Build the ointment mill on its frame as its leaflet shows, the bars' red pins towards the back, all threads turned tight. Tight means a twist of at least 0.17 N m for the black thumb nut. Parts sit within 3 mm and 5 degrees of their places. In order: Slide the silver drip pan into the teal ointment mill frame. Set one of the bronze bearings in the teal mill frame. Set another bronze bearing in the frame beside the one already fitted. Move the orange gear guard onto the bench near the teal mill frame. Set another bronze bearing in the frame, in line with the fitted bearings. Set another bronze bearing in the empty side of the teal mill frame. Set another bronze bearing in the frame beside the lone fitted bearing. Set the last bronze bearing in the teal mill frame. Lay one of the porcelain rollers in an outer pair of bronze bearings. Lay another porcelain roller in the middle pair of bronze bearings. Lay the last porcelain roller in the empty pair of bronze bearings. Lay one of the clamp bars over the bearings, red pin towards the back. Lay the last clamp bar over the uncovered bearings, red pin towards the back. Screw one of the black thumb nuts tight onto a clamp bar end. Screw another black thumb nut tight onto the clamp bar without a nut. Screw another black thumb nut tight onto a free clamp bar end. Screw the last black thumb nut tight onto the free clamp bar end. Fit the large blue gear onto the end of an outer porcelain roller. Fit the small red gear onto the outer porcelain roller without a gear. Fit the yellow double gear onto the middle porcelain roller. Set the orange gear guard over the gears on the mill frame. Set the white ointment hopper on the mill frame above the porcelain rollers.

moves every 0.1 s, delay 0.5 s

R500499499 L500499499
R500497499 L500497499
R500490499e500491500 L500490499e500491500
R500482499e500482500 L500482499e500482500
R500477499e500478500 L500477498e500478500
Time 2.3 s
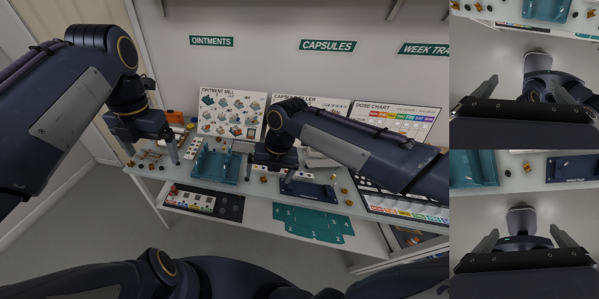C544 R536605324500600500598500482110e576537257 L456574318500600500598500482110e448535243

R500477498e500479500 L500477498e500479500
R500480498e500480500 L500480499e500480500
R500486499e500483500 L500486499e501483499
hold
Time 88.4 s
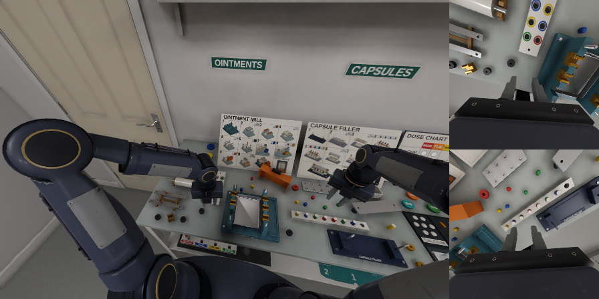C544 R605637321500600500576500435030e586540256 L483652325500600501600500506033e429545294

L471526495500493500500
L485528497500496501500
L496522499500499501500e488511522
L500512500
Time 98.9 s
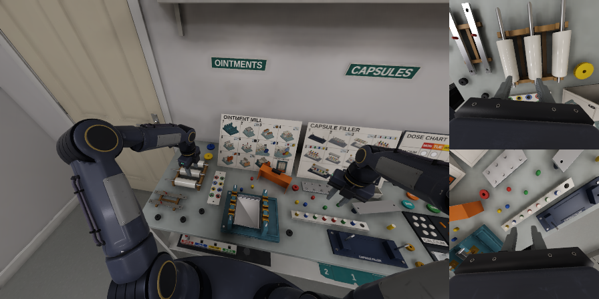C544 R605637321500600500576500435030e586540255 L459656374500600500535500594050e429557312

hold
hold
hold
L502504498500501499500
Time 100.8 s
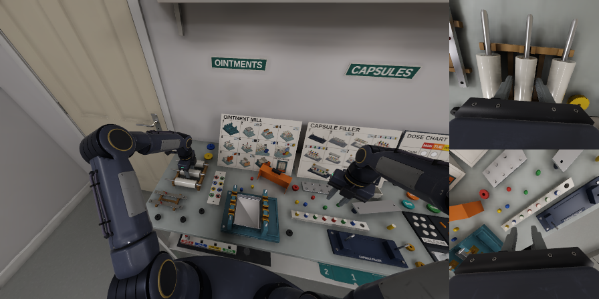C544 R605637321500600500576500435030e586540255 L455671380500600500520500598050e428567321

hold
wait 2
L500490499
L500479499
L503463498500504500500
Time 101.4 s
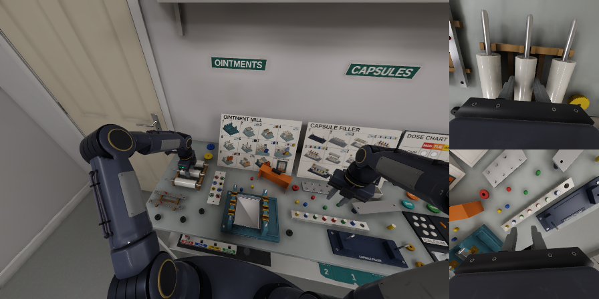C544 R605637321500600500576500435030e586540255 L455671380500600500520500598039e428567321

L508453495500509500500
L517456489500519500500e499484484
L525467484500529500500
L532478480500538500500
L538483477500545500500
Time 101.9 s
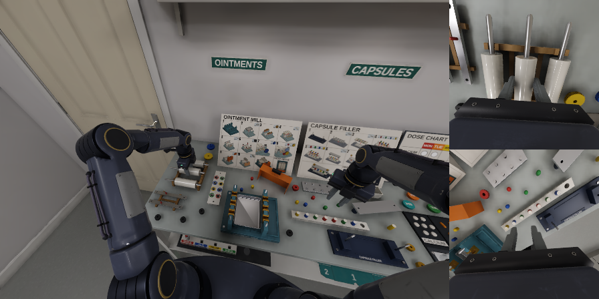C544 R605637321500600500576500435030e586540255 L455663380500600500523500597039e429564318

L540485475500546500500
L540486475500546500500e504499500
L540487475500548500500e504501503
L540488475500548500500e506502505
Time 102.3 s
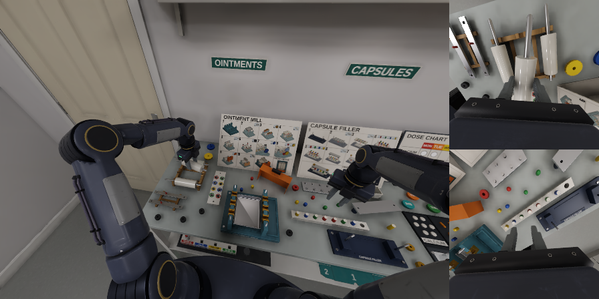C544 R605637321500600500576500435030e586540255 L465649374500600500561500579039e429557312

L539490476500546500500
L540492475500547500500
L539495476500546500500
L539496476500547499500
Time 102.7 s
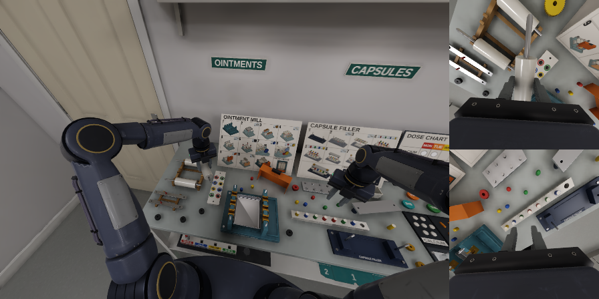C544 R605637321500600500576500435030e586540255 L481644365500600500596500528039e431556311

L539498475499547500500e516511518
L540498475500547500500e520514519
L539499476500546500500e523513517
L539500475500547500500e526514516
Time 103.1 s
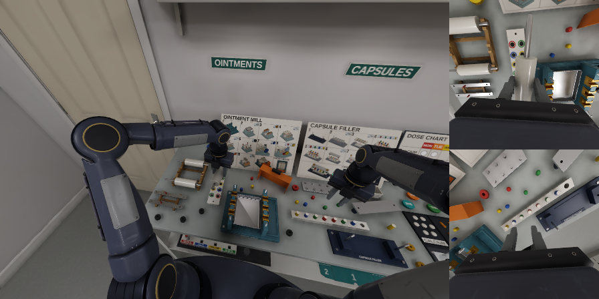C544 R605637321500600500576500435030e586540255 L498640354500600501591500458039e434557314

L533504479500540499500e525514515
L527511482500533499500e522515514
L515518490500519500500
L504521496
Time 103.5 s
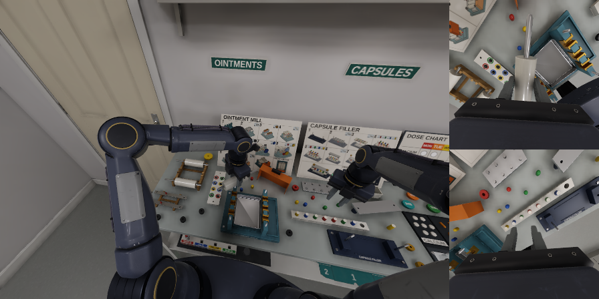C544 R605637321500600500576500435030e586540255 L518640342500600500531500405039e445563322

L499513499
L498503499
hold
hold
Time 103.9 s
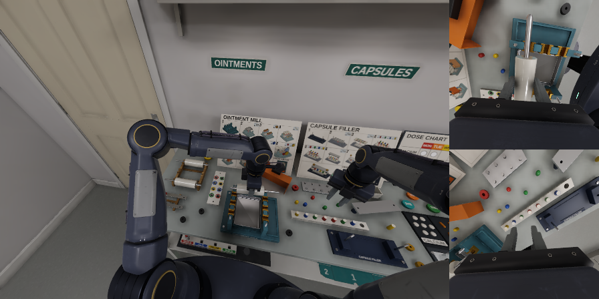C544 R605637321500600500576500435030e586540255 L530644335500600500484500401039e453568327

hold
hold
L499498500
L498498500
hold
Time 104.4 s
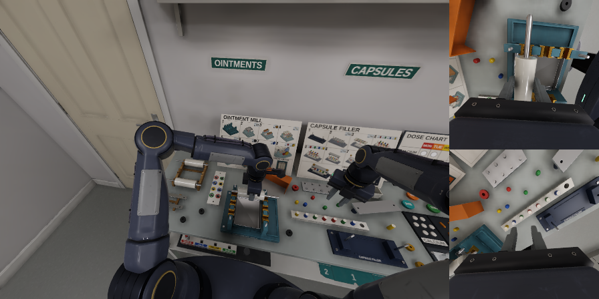C544 R605637321500600500576500435030e586540255 L530650335500600500483500402039e455570329

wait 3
L499499499
L499501499501501500500
L498503499
L498503499
L499503500
L499503499
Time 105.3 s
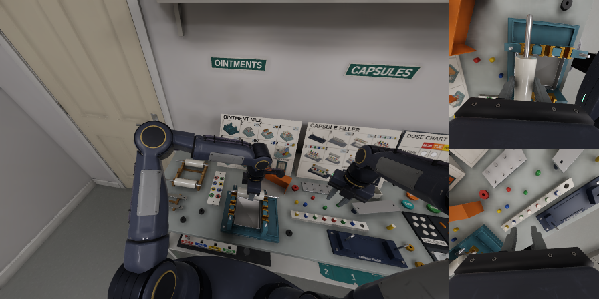C544 R605637321500600500576500435030e586540255 L530650335500600500483500402039e455570329

L499503499
L499504499
L499504499
L499503499
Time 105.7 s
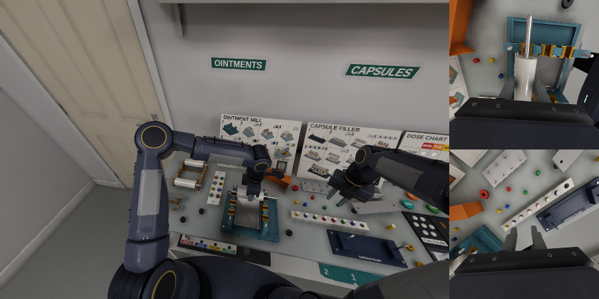C544 R605637321500600500576500435030e586540255 L530651335500600501482501402039e455571330

L499503499
L499503499
L499503499
L499503499
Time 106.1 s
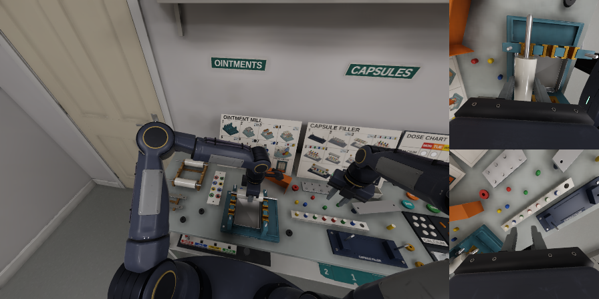C544 R605637321500600500576500435030e586540255 L530654336500600501482501402039e455572330

L499503499
L499502499
hold
L499500499
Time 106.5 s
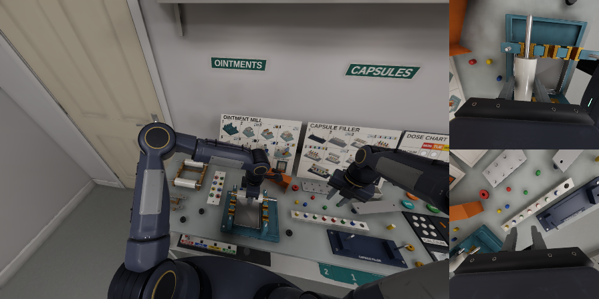C544 R605637321500600500576500435030e586540255 L530656336500600501482501402039e455572331

hold
hold
L499498499
hold
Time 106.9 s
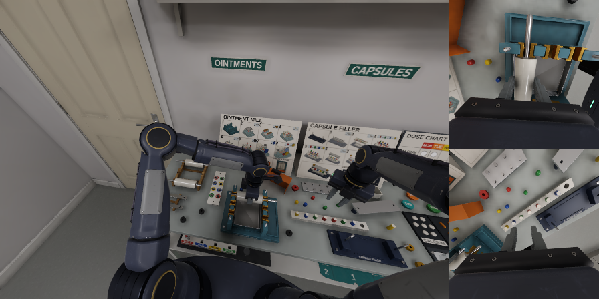C544 R605637321500600500576500435030e586540255 L530658336500600501482501402039e456573331

hold
hold
L499499499500500500510
L499499499500500500508
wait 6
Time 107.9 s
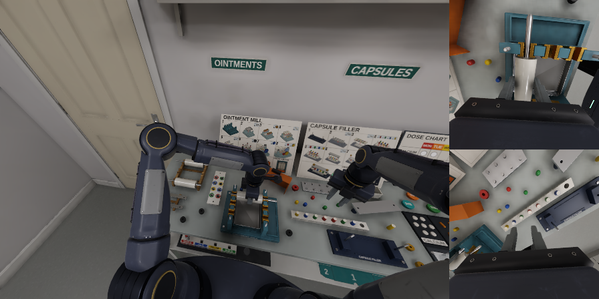C544 R605637321500600500576500435030e586540255 L530658336500600500482500402043e456573331

L500493499
L499485501500500500503
L492477506
L482474514
L470479525
L460487533499500500500e466500496
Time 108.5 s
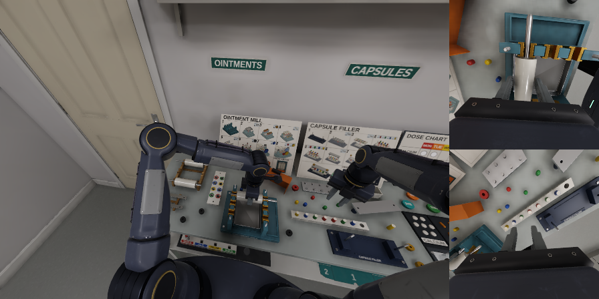C544 R605637321500600500576500435030e586540255 L530657336500600500482500402047e456572331

L456493536e466503496
L455497537e469504495
L456501535e473506496
L456505536e475508498
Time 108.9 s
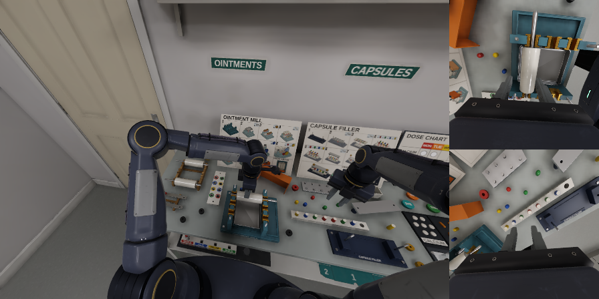C544 R605637321500600500576500435030e586540256 L524648340500600501482501402050e451569329

L456509536e479510500
L455511537e481513501
L456511536e483514501
L457511536e486515503
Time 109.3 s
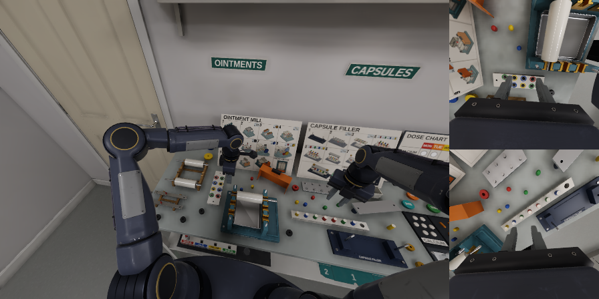C544 R605637321500600500576500435030e586540255 L503646359500600499482499402050e434570326

L457511536e488517504
L456511536
L457512535
L461513533501501500500
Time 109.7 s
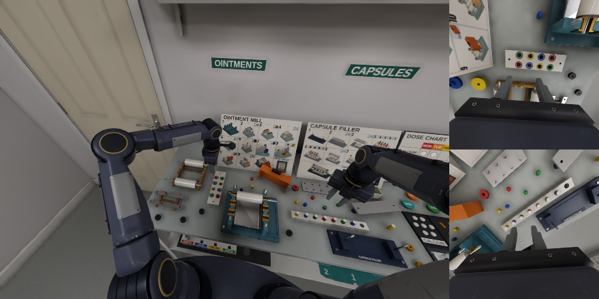C544 R605637321500600500576500435030e586540255 L486650373500600499482499402050e427574325

L474518522
L487522509
L497514502
L500504500
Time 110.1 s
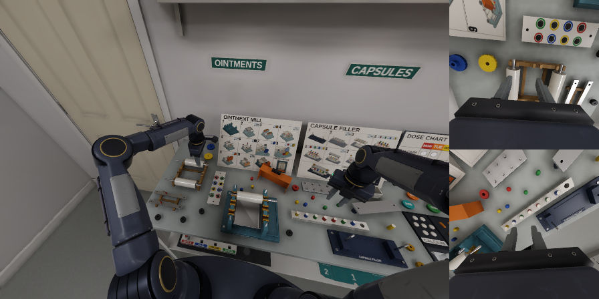C544 R605637321500600500576500435030e586540255 L467655389500600499482499402050e422581327

hold
hold
hold
hold
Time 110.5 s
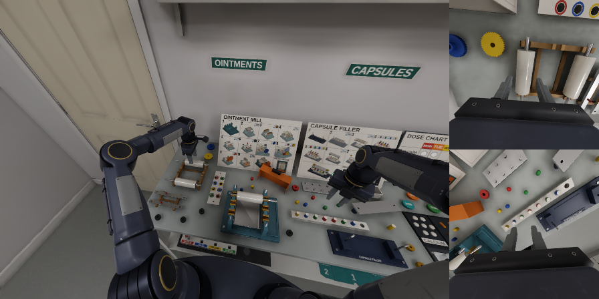C544 R605637321500600500576500435030e586540255 L457663397500600499481500402050e420588330

hold
L501499498
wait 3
L501505499500501500500
L501511499500502500500
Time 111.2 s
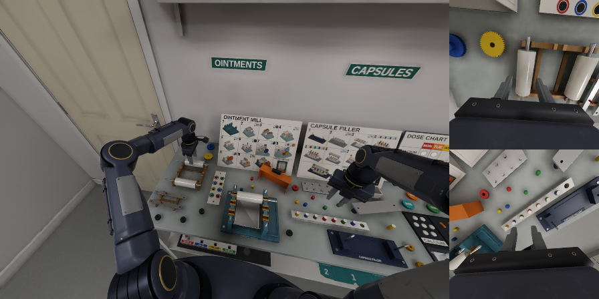C544 R605637321500600500576500435030e586540255 L457664398500600500481500402050e420589330

L500515499
L500515498e498511503
L500512498
L500507499
hold
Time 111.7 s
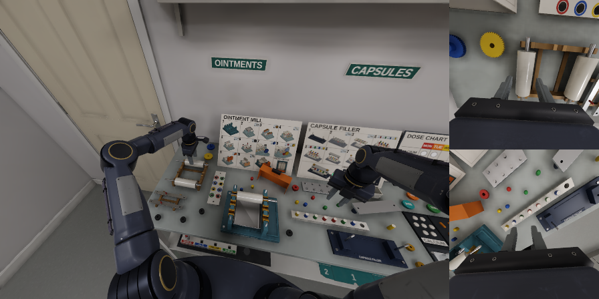C544 R605637321500600500576500435030e586540255 L458665398500600500480500402050e421590331

L500500499
L499499499500500500460
L499499499500500500460
L500499499500500500460
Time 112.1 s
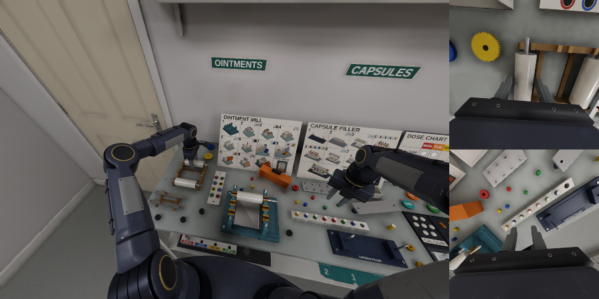C544 R605637321500600500576500435030e586540255 L458671397500600500479500402050e420593331

hold
hold
L500500499500500500461
hold
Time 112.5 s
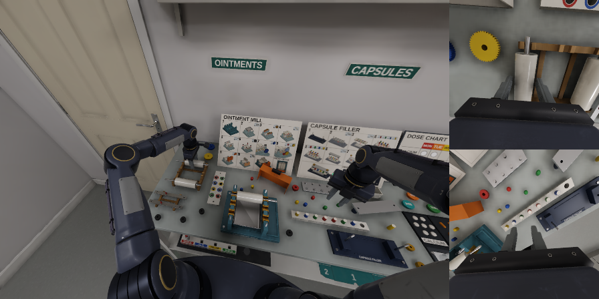C544 R605637321500600500576500435030e586540255 L458672397500600500479500402050e420593331

hold
hold
hold
hold
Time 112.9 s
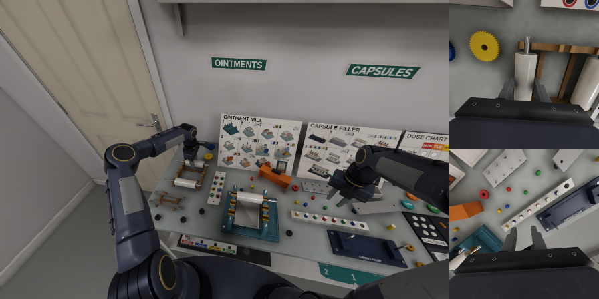C544 R605637321500600500576500435030e586540255 L458672397500600500479500402039e420593332

L500491499
L500480499
L502462498500502500500
L504451494499506501500
L512454485496515501500
L519465477494524502500e509488499
L526477468492534505500e512492502
L530487462490541507500e516493504
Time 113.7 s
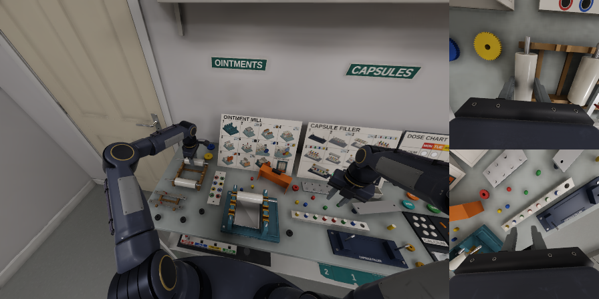C544 R605637321500600500576500435030e586540255 L458666397500600499479499402039e420591331

L533490460491545509500e520492505
L533490459492547510500e523491504
L532490460494546512500e525490503
L531490463496544512500e526490502
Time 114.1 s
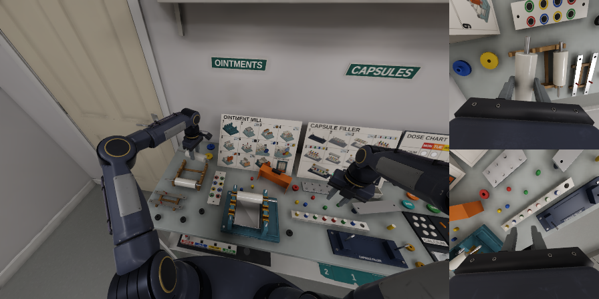C544 R605637321500600500576500435030e586540255 L464649390496600493452492412039e423583329

L533490464499546513500e529486500
L534490465501546513500e532478494
L535490465503545512500
L535490466505544511500
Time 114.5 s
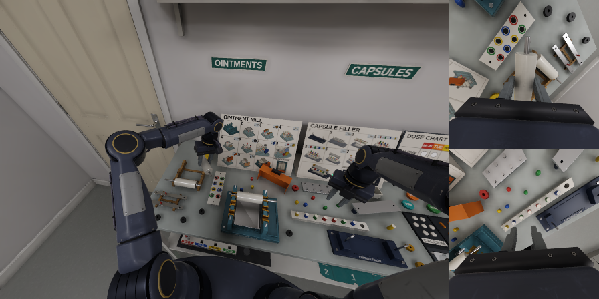C544 R605637321500600500576500435030e586540255 L478646373475596490411473464039e431579330

L537491466507546511500
L539493466509546509500e527490494
L540497466510545507500e525494496
L540501466511545505500e525496496
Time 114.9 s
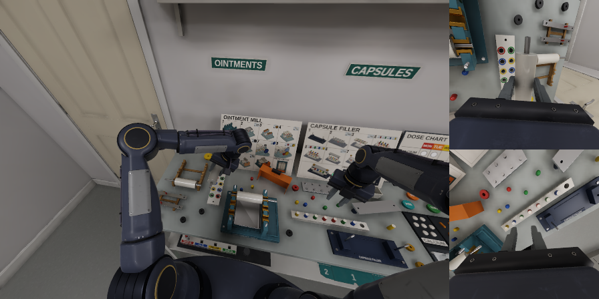C544 R605637321500600500576500435030e586540255 L494642356456588519419452534039e446570328

L541507465512545503500e526499497
L539512466511540501500e526504499
L527520475508528500500e525511504
L512523488503513500500
